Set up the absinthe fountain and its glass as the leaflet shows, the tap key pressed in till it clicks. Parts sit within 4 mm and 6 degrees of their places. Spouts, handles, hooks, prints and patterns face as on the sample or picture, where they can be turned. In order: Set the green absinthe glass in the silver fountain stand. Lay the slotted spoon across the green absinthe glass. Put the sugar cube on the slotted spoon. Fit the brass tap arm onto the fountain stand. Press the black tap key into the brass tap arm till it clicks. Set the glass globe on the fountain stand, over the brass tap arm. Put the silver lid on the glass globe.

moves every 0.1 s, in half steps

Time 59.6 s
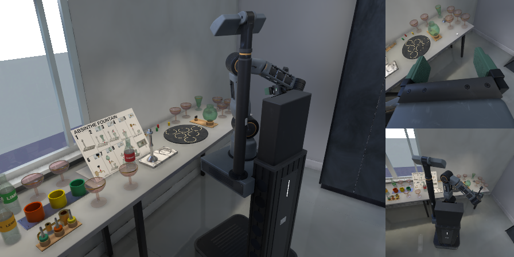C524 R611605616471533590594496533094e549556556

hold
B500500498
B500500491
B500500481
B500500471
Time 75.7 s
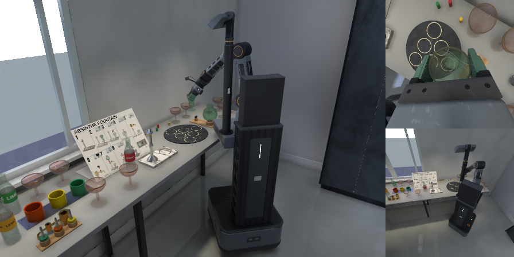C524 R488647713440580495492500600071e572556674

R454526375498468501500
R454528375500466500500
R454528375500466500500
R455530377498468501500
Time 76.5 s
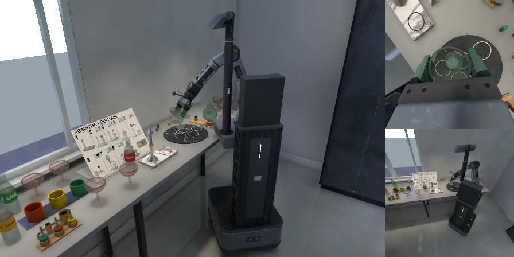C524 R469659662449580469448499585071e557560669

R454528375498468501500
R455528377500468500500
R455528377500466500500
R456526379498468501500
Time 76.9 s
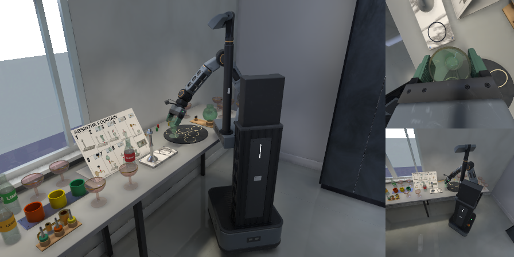C524 R459665637457580458430499571071e544565663

R460524386497470499500
R467522400500474500500
R475516426500480500500
R482510451498486501500
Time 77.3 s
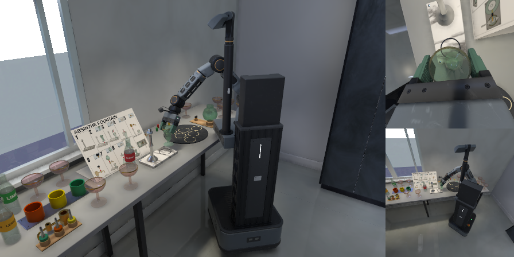C524 R453670619465580452419500558071e534573655

R490504476
hold
hold
hold
R495506489
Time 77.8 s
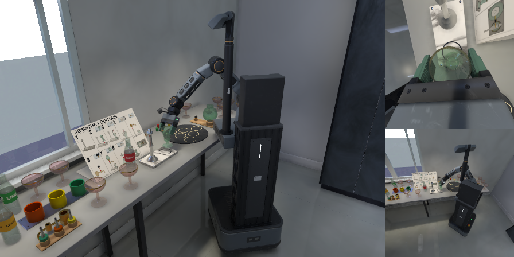C524 R452670617466580450418500557071e533574654

R489512478
R486516471
R487516473502500499500
R489516478
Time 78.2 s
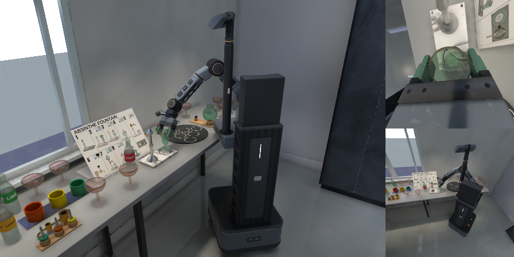C524 R450673612466580451418500557071e530578651

R492516484
R496514493
R497510499
hold
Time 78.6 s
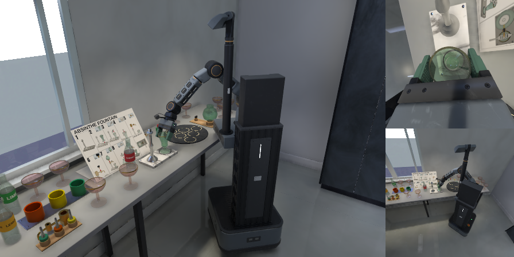C524 R448677610466580451418500557071e528580650

hold
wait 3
R500500500500500500519
hold
hold
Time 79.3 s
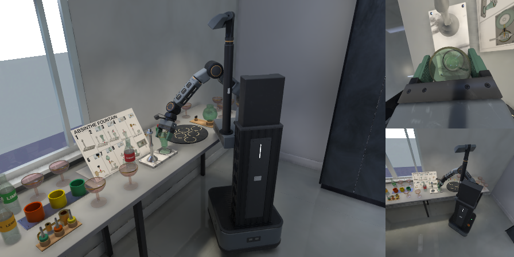C524 R448677610466580451418500557075e527580650

hold
hold
hold
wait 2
R510482511
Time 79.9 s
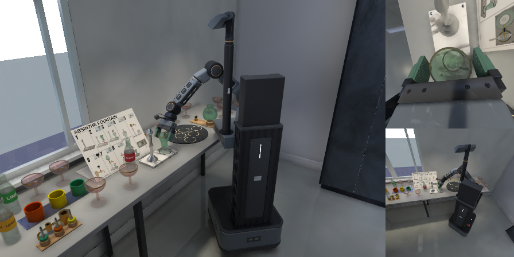C524 R448677610466580451418500557090e528580650

R518464522
R523446533
R527442536
R536440532
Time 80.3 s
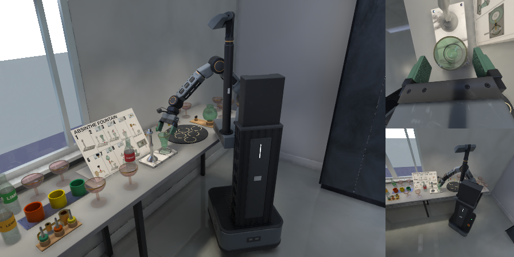C524 R453667616466580451418500557090e535573654

R544444525
R538458515
R527474509
R513488505
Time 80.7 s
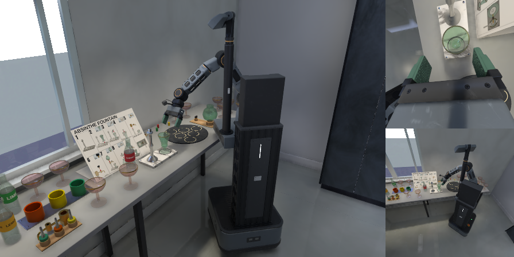C524 R460658619466580451418500557090e544566657

hold
hold
hold
B496500501
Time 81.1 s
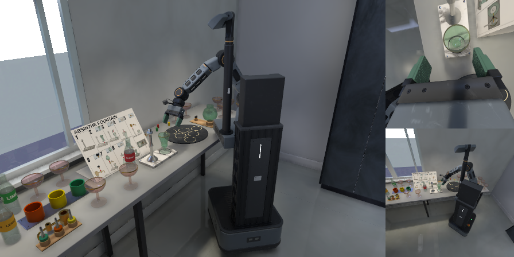C524 R461657620466580451418500557090e545566657

B483500505
B468500509
B458499513
B458499514
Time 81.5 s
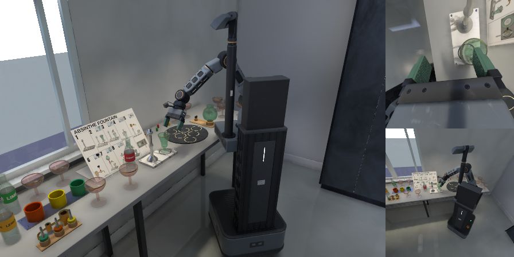C524 R464657603467580450416500555090e546566645

B467500510
B483500503
B496500503
B501500508
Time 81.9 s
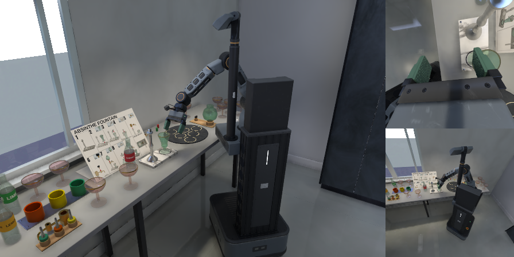C524 R465657595468580450416500554090e548566635

B501500515
B500500523
B500500529
R499500498 B500500535
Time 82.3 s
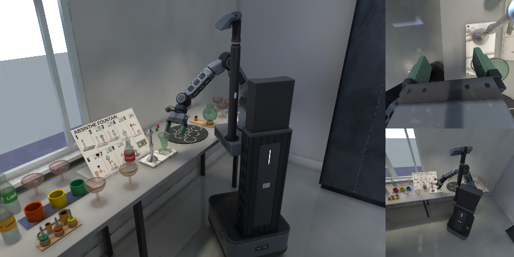C524 R468657586472580447412500548090e547566633

R501500497 B500500541
B500500547
B500500552
B500500557
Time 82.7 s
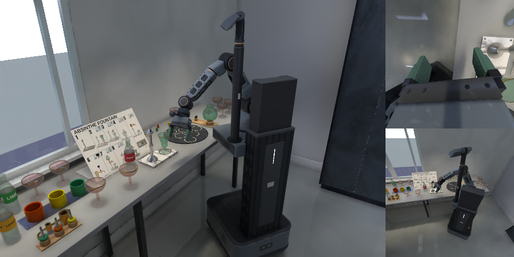C524 R476658570479580444406500535090e547566628

B500500562
B500500566
B500500571
R502498498 B500500575
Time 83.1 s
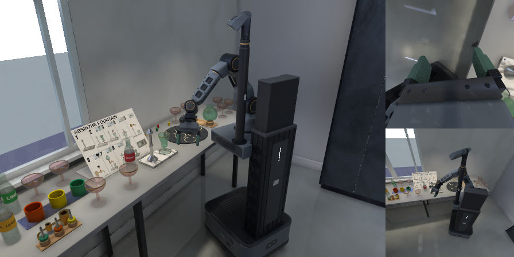C524 R490658549491580441401500516090e549566620

B500500578
B500500581
B500500584
B500500587
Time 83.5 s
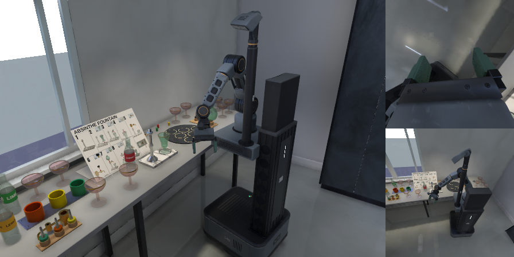C524 R512657527505580440400500492090e552566611

B500500588
B500500589
B500500590
B500500589
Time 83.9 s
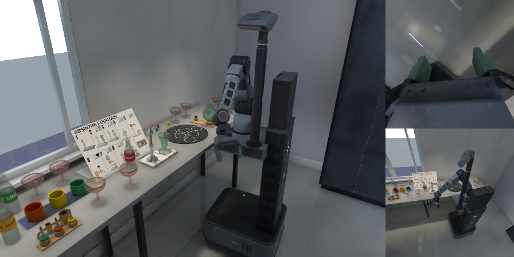C524 R541657511520580444406500467090e559566602

B500500589
B500500588
B500500587
B500500584
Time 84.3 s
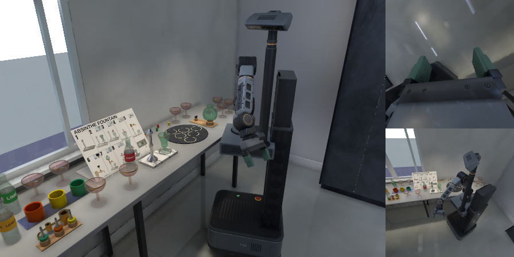C524 R572657503533580450417500444090e567566595

B500500582
B500500579
B500500575
B500500572
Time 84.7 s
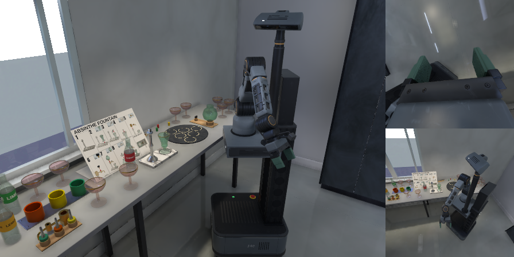C524 R602657502544580459432500427090e575566591

B500500567
R498500501 B500500563
B500500558
B500500553
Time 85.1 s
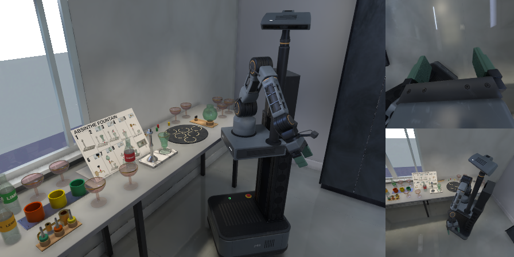C524 R624657506550580468446500416090e583566589

B500500546
R497500499 B500500540
B500500535
B500500529
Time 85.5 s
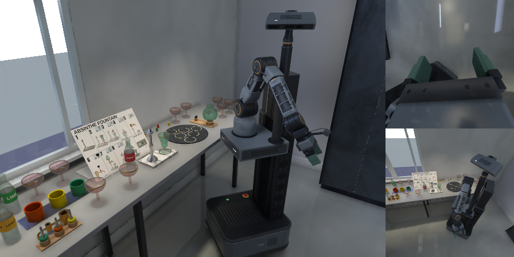C524 R638657511554580474456500410090e588566589

B500500522
B500500515
R498500499 B500500509
B503500503
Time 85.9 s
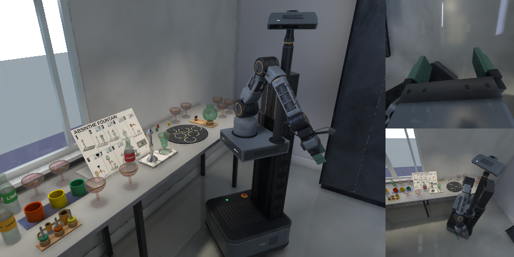C524 R642657513555580476459500409090e590566588

B513500497
B529500492
B543499488
B551499486
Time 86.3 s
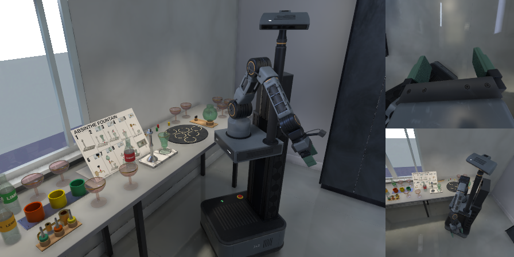C524 R627658507554580474457500410090e579566585

B550499488
B542499492
B527500494
B512500498
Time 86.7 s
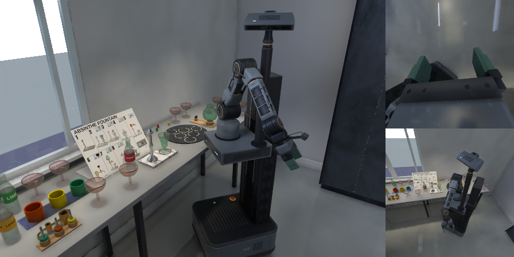C524 R609657502554580473455500411090e561566580

hold
hold
hold
hold
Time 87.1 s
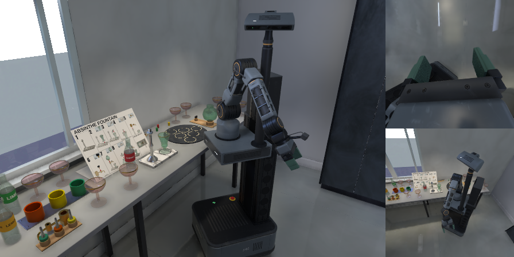C524 R610657502553580473455500411090e561566580

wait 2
E491500
E472500
E443500
E412500
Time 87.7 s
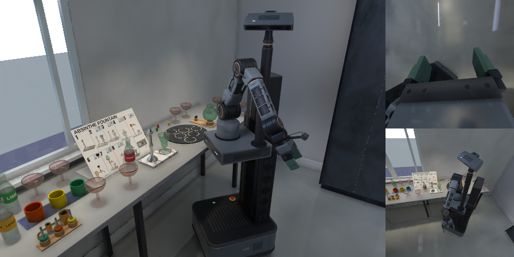C524 R610657502553580473455500411090e561566580

E383500
E359500
E342500
E333500
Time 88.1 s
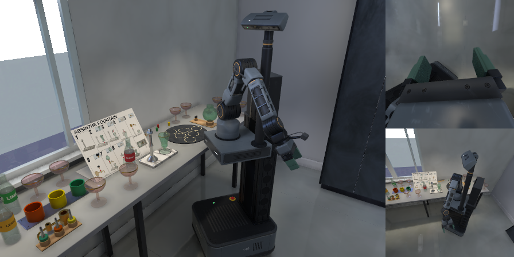C524 R610657502553580473455500411090e561566580

E332500
E339500
E354500
E376500
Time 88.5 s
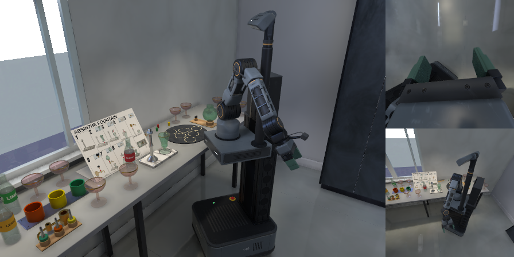C524 R610657502553580473455500411090e561566580

E405500
E438500
hold
hold
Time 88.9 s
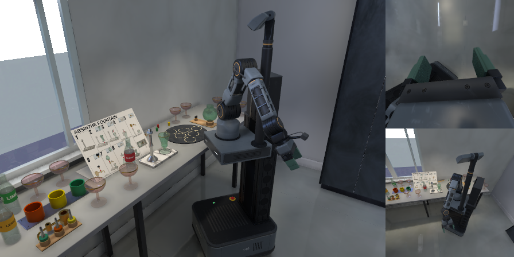C524 R610657502553580473455500411090e561566580

hold
hold
hold
hold
R497500503500500500460
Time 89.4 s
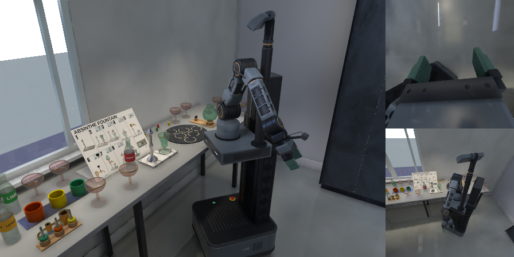C524 R610657502553580473455500411090e561566580

R478496519501494502460
R452490536502490505460
R424486557503484507500
R406484574504480509460
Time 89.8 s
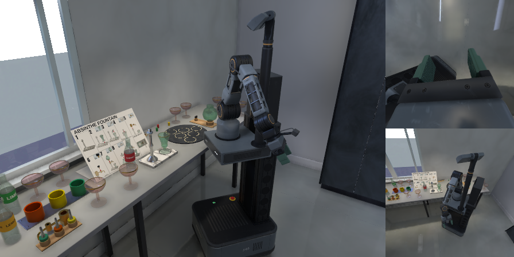C524 R598655510553582479463500407066e557562585

R396482582503476512500
R393482584504476514500
R393484584504476514500
R394484583504476514500
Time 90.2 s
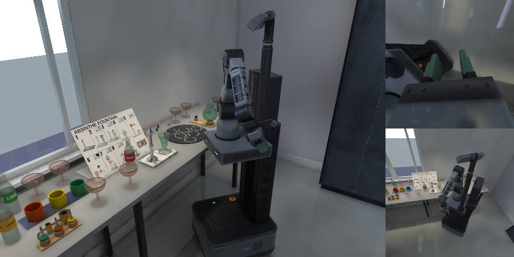C524 R576651528548587489479499402040e549557600

R393486584504474514500
R393488584503474512500
R391490585503476512500
R391490585502476514500
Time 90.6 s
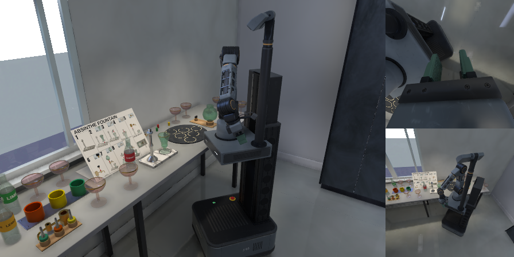C524 R554648545542591498496499400040e547555614

R391492585502476514500
R392494582500476515500
R393498584499476513500
R393500584499474513500
